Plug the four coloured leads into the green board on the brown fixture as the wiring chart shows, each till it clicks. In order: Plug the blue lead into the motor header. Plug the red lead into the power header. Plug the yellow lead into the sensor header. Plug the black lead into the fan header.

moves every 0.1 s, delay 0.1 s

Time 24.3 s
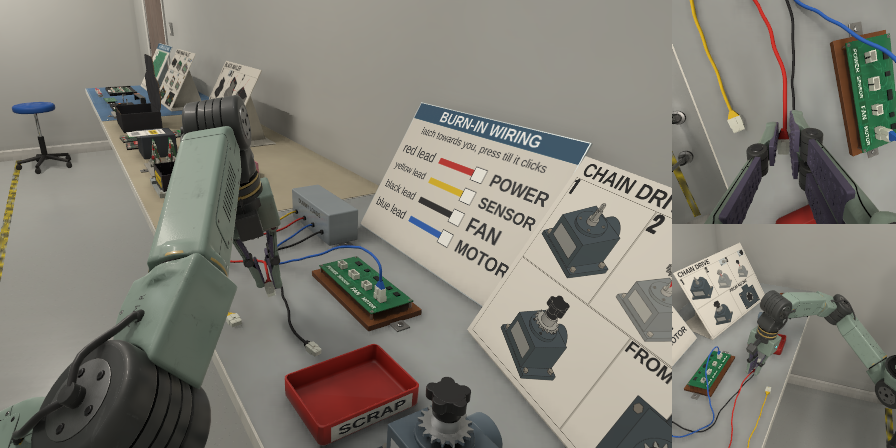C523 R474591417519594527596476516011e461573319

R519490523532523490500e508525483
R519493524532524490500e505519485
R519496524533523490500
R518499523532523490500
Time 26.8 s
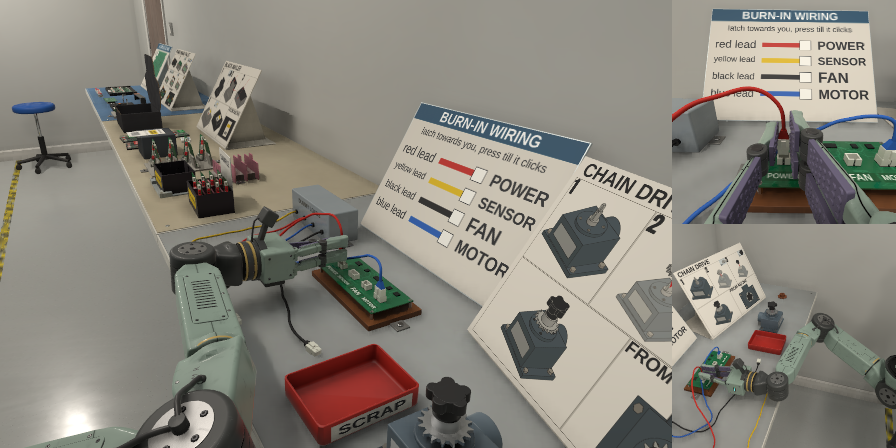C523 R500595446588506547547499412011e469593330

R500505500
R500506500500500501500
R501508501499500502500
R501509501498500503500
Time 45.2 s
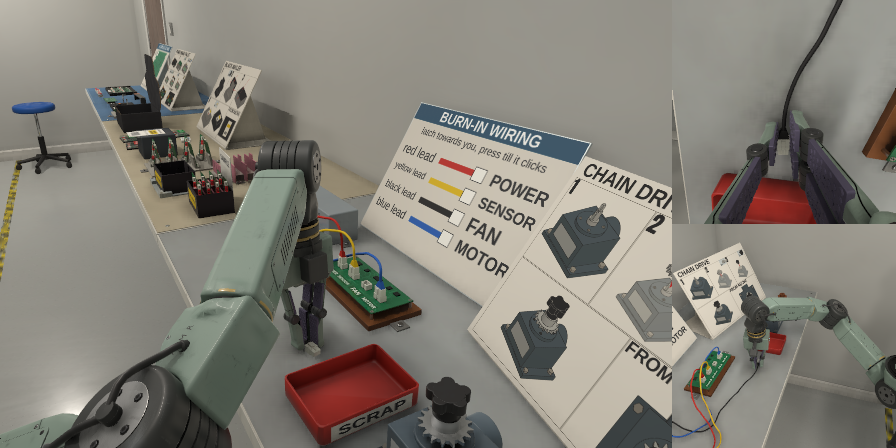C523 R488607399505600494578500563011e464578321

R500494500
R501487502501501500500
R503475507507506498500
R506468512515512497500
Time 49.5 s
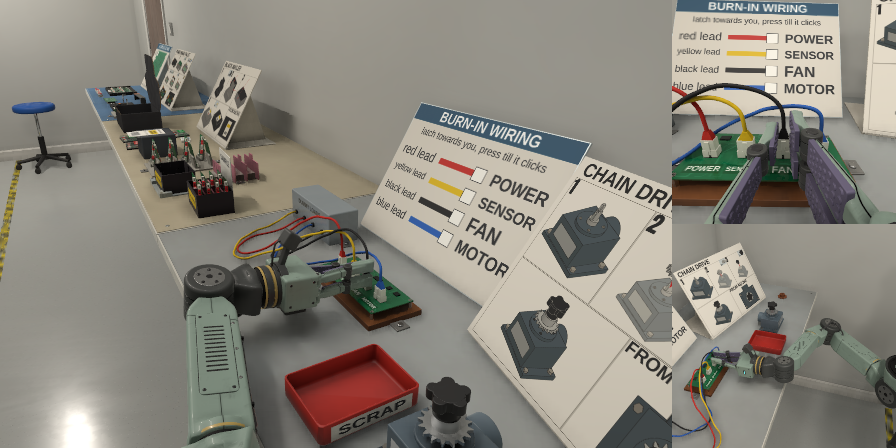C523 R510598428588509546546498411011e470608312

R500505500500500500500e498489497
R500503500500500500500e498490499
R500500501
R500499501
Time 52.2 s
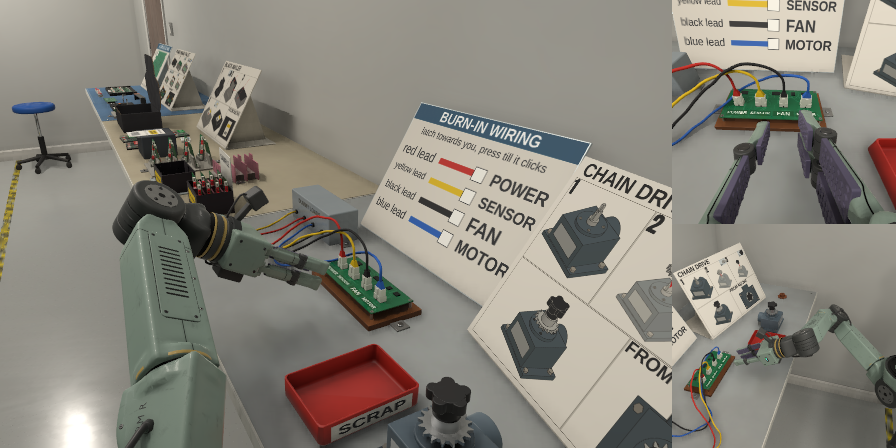C523 R488590417574554539547498412034e466589312

R492490496488500522500
R495490497489500520500
R497490498492500515500
R498490499495500510500
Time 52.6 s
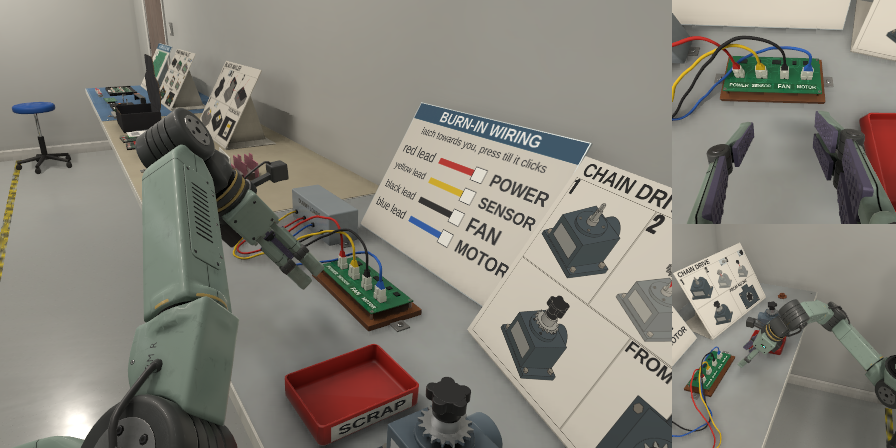C523 R485586415552581528548499413069e465581321

R499492500497500505500
R500495500
R500499500
hold
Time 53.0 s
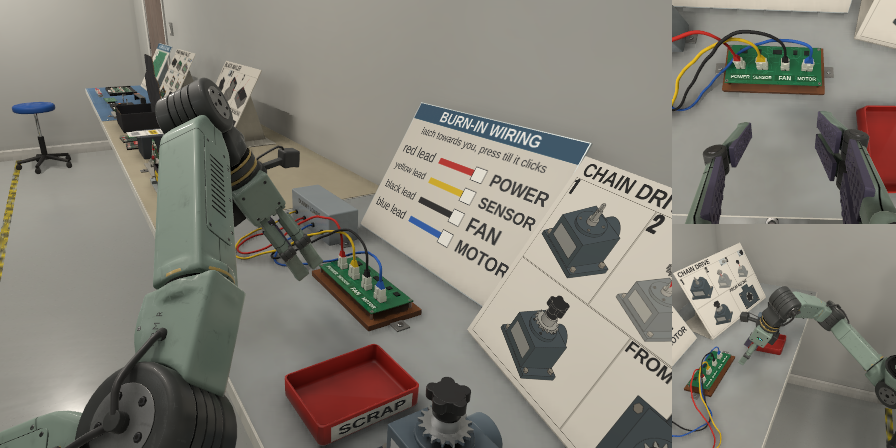C523 R484582414544587523549499413069e464578325

hold
hold
hold
hold
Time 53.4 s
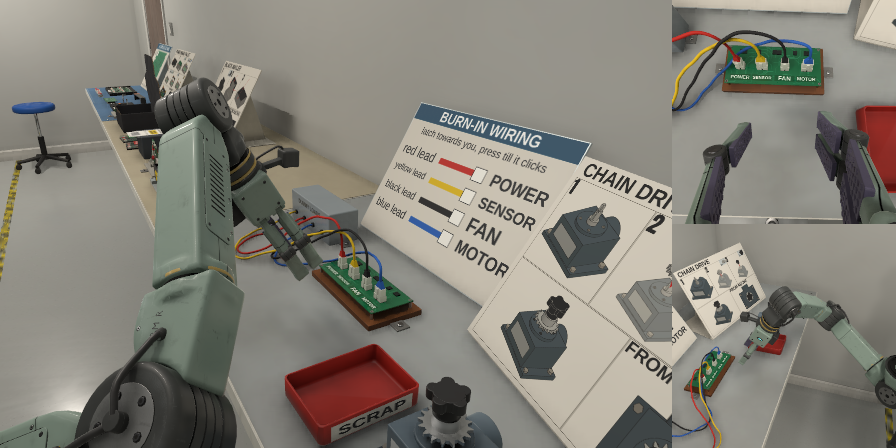C523 R484582414544587523549499413069e464578324

hold
hold
hold
hold
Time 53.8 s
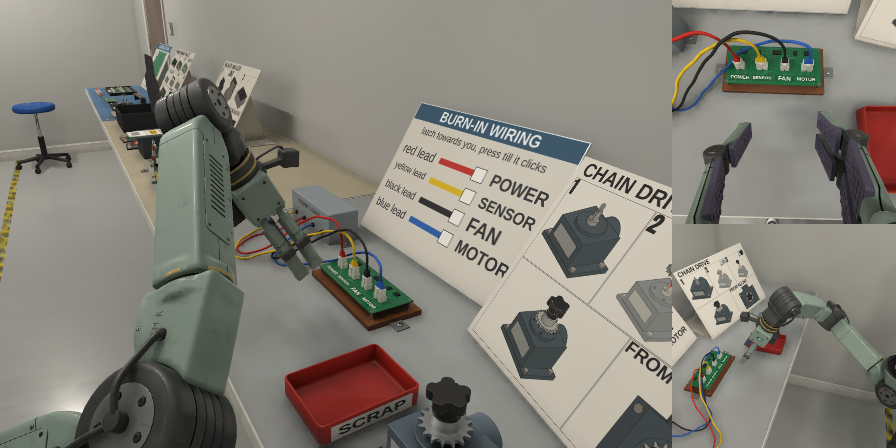C523 R484582414544587523549499413069e464578324

done
